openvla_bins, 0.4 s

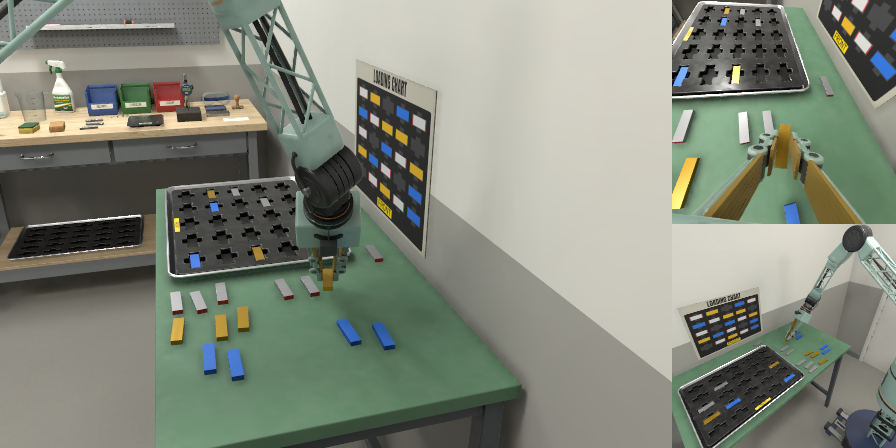R -18 99 1234, -2 53 85, 100 -1 2, 21. Base. Camera 651, 0 -92 -39

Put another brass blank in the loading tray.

113 95 196 127 120 124 14 128 128 128
